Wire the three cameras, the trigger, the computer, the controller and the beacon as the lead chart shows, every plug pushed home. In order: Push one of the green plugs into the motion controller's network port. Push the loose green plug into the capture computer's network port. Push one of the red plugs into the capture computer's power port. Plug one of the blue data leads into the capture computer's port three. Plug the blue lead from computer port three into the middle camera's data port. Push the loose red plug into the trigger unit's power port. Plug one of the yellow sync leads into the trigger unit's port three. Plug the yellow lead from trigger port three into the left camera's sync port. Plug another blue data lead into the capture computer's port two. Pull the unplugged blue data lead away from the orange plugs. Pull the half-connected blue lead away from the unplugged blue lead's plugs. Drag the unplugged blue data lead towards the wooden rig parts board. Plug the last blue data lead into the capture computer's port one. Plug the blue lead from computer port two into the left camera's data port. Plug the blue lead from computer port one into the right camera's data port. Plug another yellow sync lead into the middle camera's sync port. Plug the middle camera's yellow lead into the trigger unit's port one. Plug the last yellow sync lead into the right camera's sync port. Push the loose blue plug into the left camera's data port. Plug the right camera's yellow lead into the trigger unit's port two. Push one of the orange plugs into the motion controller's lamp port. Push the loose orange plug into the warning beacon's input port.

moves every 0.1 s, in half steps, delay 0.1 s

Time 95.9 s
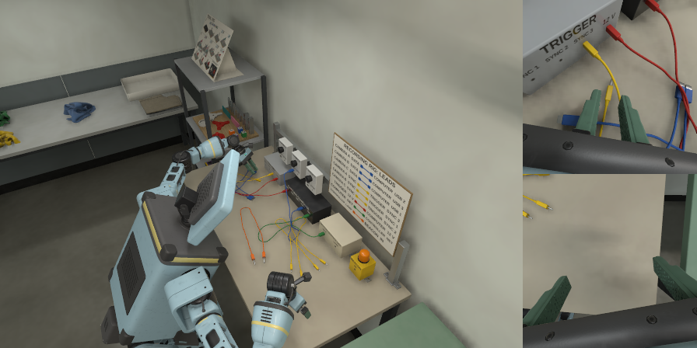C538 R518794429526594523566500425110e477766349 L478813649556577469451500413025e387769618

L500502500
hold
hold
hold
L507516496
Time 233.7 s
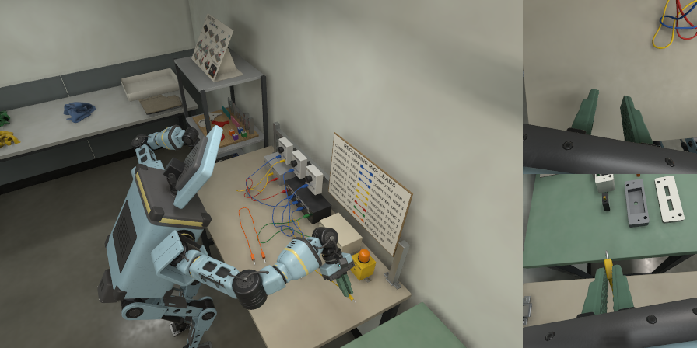C538 R565776424536577447418500443009e479749416 L416794642534594507519500402031e326766657

R510476465500498500500
R506486485
hold
R500500500
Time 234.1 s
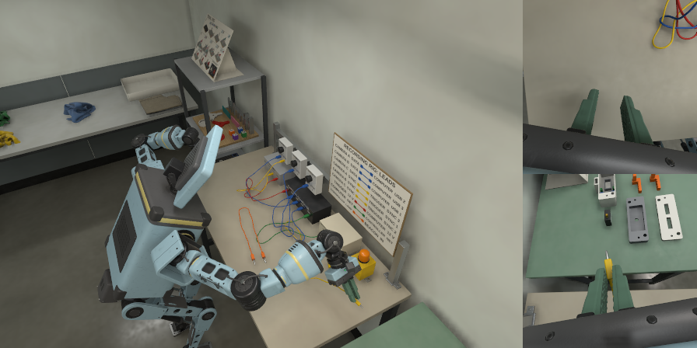C538 R567771418537577448418500442009e479749416 L416794642534594507519500402031e326766657

hold
hold
hold
hold
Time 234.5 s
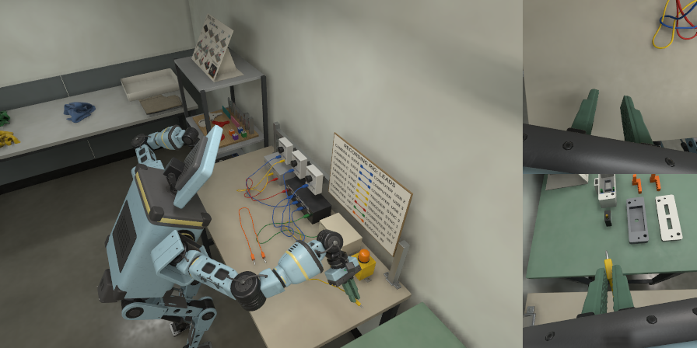C538 R567771418537577448418500442009e479750416 L416794642534594507519500402031e326766657

hold
hold
hold
hold
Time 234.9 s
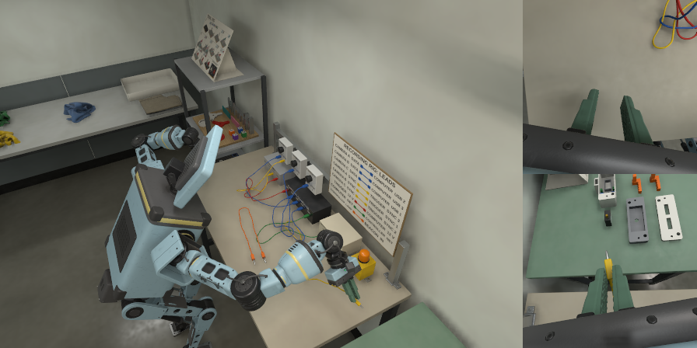C538 R567771418537577448418500442009e479750416 L416794642534594507519500402031e326766657

hold
hold
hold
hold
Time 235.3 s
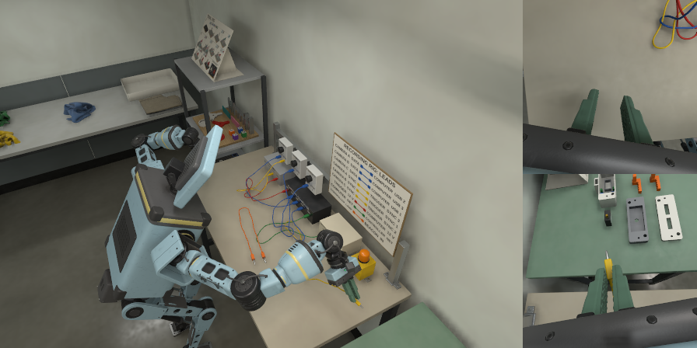C538 R567771418537577448418500442009e479750416 L416794642534594507519500402031e326766657

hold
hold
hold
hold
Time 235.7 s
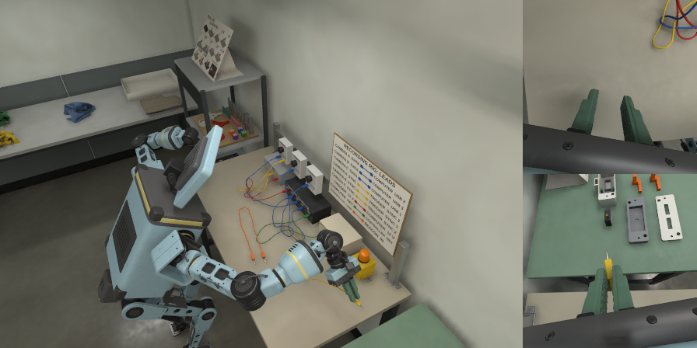C538 R567771418537577448418500442009e479749416 L416794642534594507519500402031e326766657

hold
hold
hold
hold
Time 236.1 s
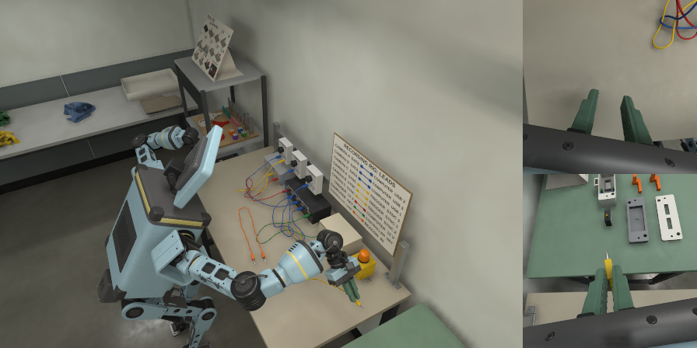C538 R567771418537577448418500442009e479749416 L416794642534594507519500402031e326766657

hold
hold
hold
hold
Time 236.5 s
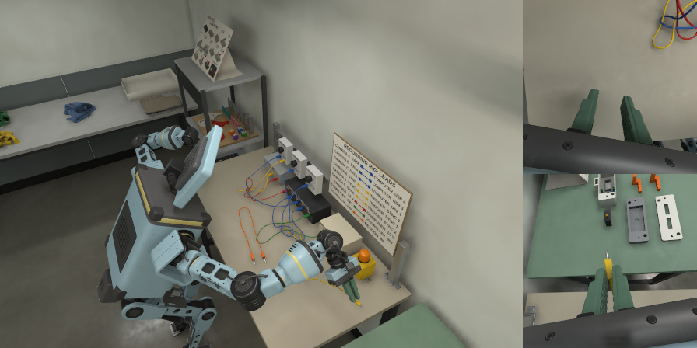C538 R567771418537577448418500442009e479749416 L416794642534594507519500402031e326766657

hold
R494486487497502500500
R487470472495504497500e494506490
R478454458493508495500e490508485
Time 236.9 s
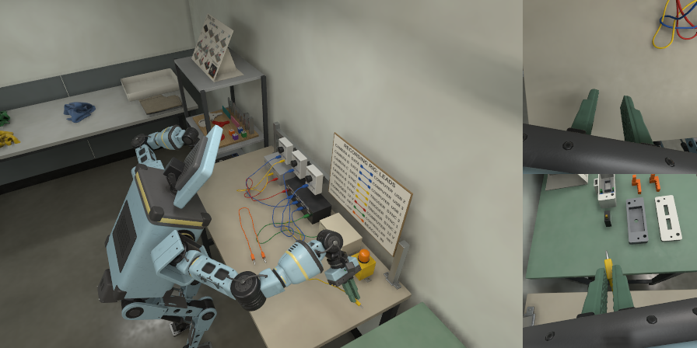C538 R566769416537576446418500443009e478750415 L416794642534594507519500402031e326766657

R473448450492510496500e491506487
R473442447490512495500
R473444447490512495500
R473442447490510495500
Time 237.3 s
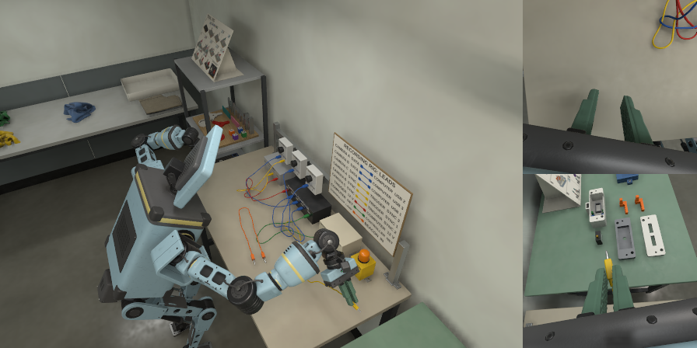C538 R560758406536571439414500449009e476750412 L416794642534594507519500402031e326766657

R473442447490510495500e494504492
R474442448489510493500e499508496
R476444447489512493500e497504497
R476442444488512495500e496498498
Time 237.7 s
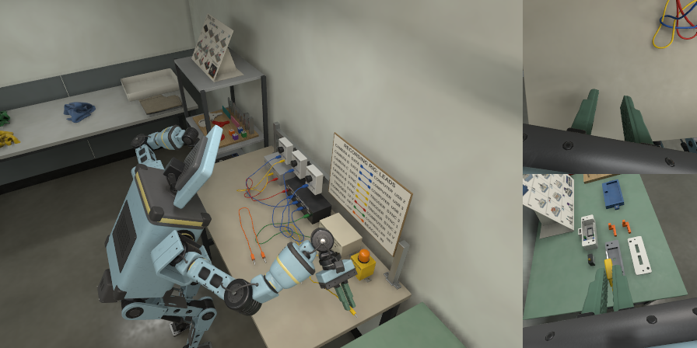C538 R554745395534565432410500455009e474750411 L416794642534594507519500402031e326766657

R475444443486510496500e495498497
R475444443485510494500e499500498
R475442443484510493500e497496497
R476444444485510494500e501498502
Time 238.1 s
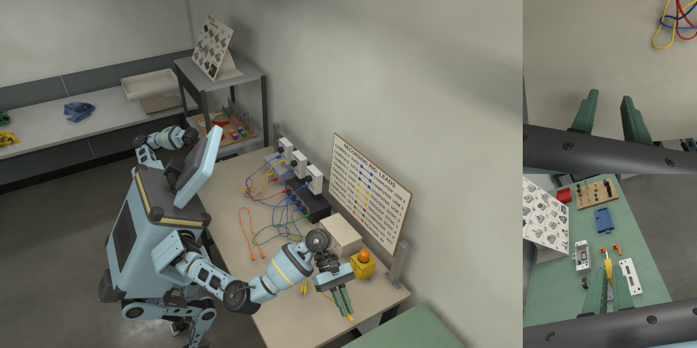C538 R549735384531558425408500462009e474750410 L416794642534594507519500402031e326766657

R476444444485510494500e504498505
R478444446485510494500e506496508
R477444448485510494500e502492506
R484456459488508495500e501492504
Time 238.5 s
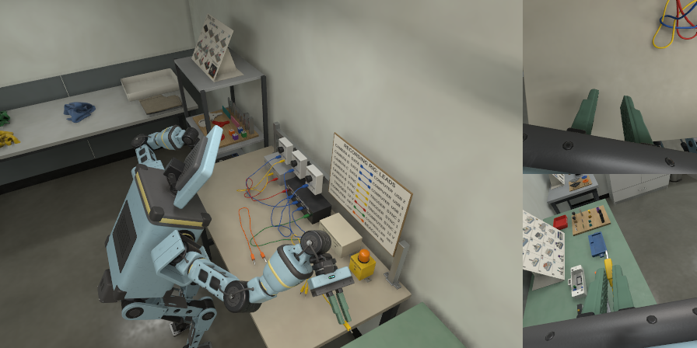C538 R543721371527548416405500470009e475749412 L416794642534594507519500402031e326766657

R488470471492506496500e502498506
R494486487
R499496496497502500500
hold
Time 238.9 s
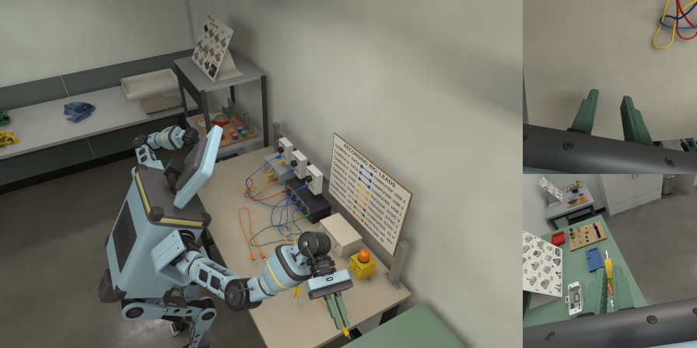C538 R541716365524543413404500473009e475748412 L416794642534594507519500402031e326766657

R500500500
hold
hold
hold
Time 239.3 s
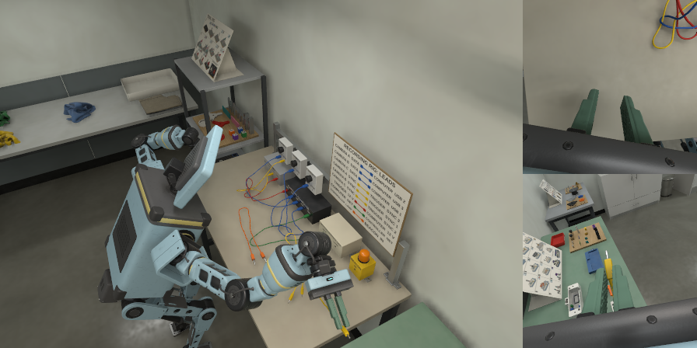C538 R541716365524542413404500473009e475748412 L416794642534594507519500402031e326766657

hold
hold
hold
hold
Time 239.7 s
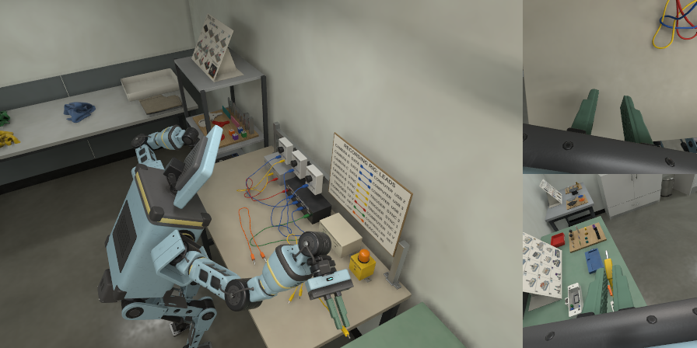C538 R541716365524542413404500473009e475748412 L416794642534594507519500402031e326766657

hold
hold
hold
hold
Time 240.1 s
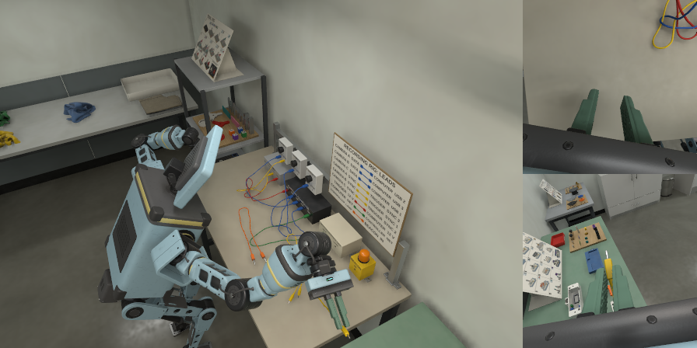C538 R541716365524542413404500473009e475748412 L416794642534594507519500402031e326766657

hold
hold
hold
hold
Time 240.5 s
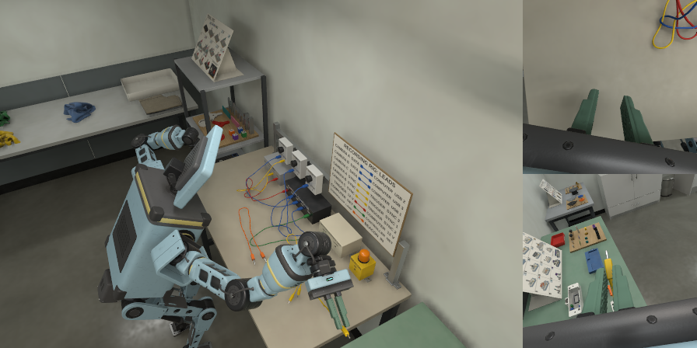C538 R541716365524542413404500473009e475748412 L416794642534594507519500402031e326766657

hold
hold
R502480499496498498500
R503458497490498495500
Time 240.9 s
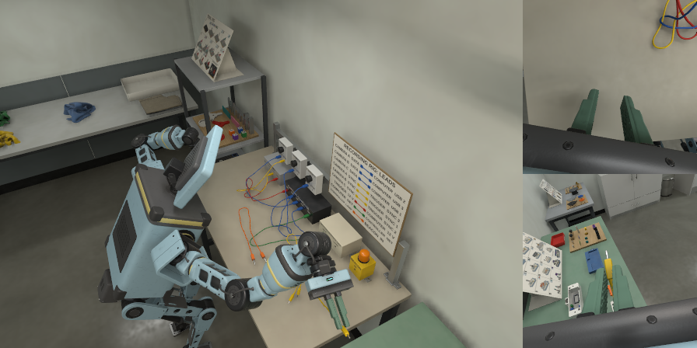C538 R541715365524542413404500473009e475748413 L416794642534594507519500402031e326766657

R506442498486496493500e512484521
R506436495483496496500e515484527
R507434496483496496500e513478528
R507430496482496494500
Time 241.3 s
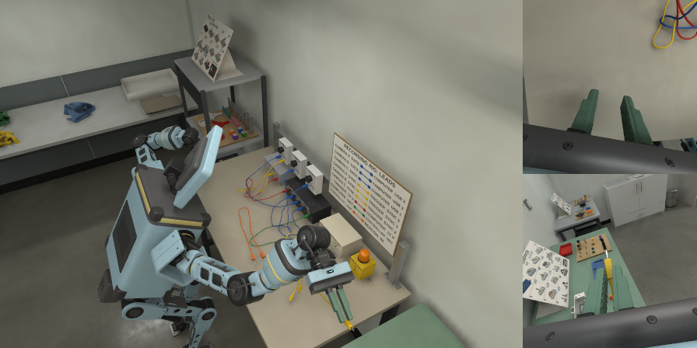C538 R543703364528532410404500471009e478743418 L416794642534594507519500402031e326766657

R505430496482496494500
R505432496482498494500e505476527
R506432498482496494500e506472529
R509432498482496494500e503470531
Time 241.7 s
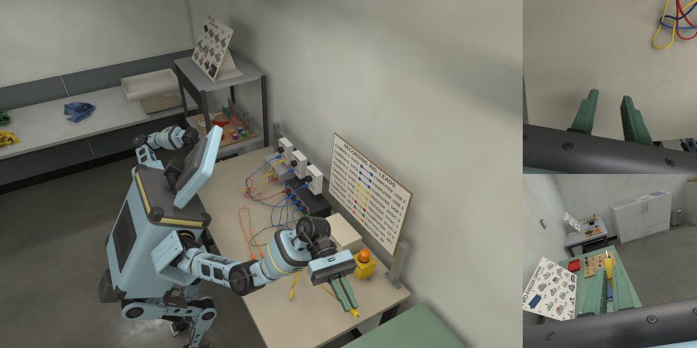C538 R544688364531520407405501468009e479736424 L416794642534594507519500402031e326766657

R505430496484496493500
R506434498484496493500
R504446499485498494500
R504462499489498496500
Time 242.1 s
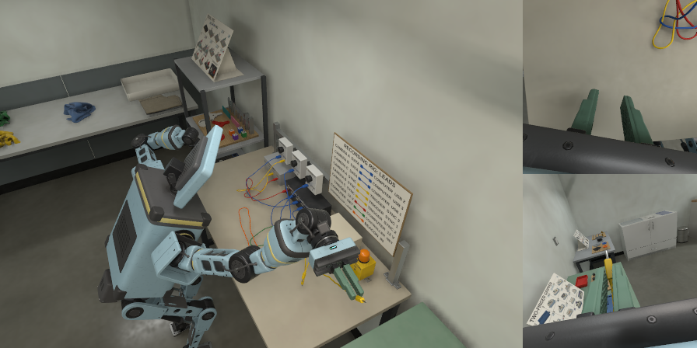C538 R545674363535507406406501465009e478728430 L416794642534594507519500402031e326766657

R502480499
hold
hold
hold
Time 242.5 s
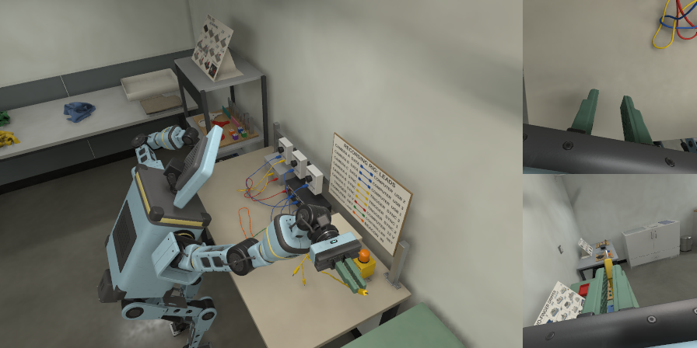C538 R545670363535504406406500465009e478726432 L416794642534594507519500402031e326766657

R502500499
hold
hold
hold
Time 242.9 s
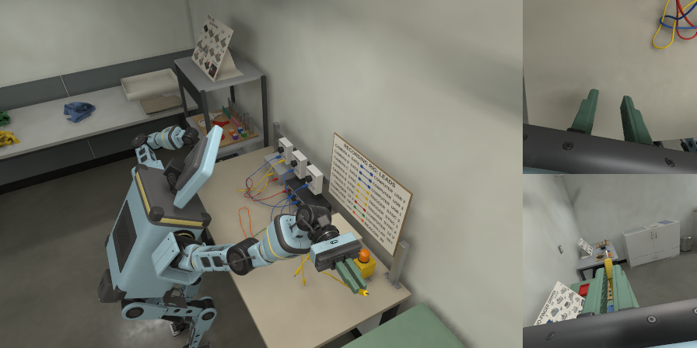C538 R545670363535504406406500465009e478725432 L416794642534594507519500402031e326766657

hold
hold
hold
hold
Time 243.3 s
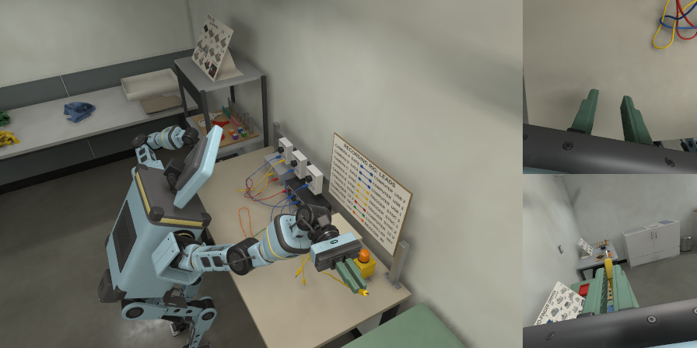C538 R545670363535504406406500465009e478725432 L416794642534594507519500402031e326766657

hold
hold
hold
hold
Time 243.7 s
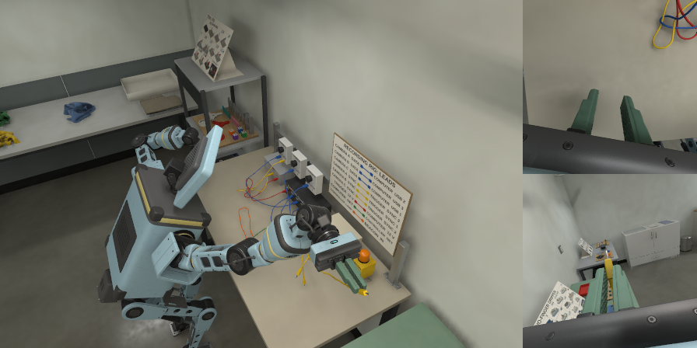C538 R545670363535504406406500465009e478725432 L416794642534594507519500402031e326766657

R499498498 L500498500
R496486498e499488498 L500486500e500488500
R496470498e494470500 L500470500e499474498
R497454500499500498500e491448508 L500456500502500499500e500462500
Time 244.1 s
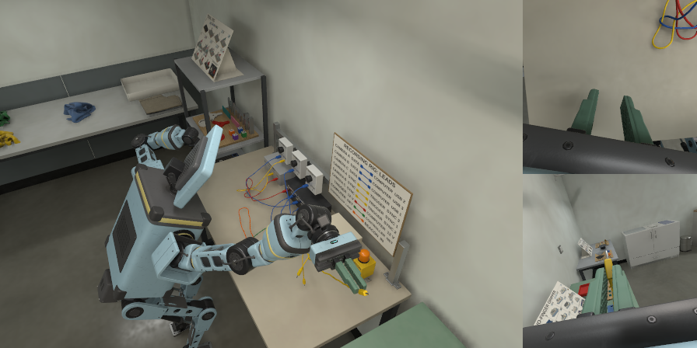C538 R545668363535504407406501465009e477722432 L416792642534594507519500402031e326763657

R499446498e481422527 L499446498e503460500
R499448498e481422527 L500450500e503462500
R497452500e481428524 L498456501e500462500
R500456500e483434520 L500456500e500460500
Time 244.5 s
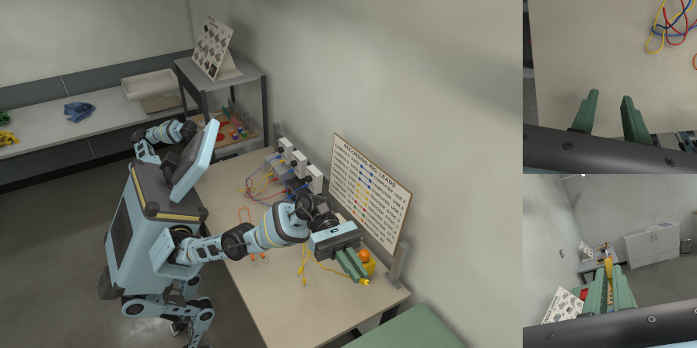C538 R544657362535503406406501465009e473706437 L416781642535594507519501402031e327755657

R500456500e483438514 L502456499e500458500
R502456499e490446506 L501456502e500454500
R503460500e494456500 L500462500e496454498
R507470502e502466496 L500472500e495456497
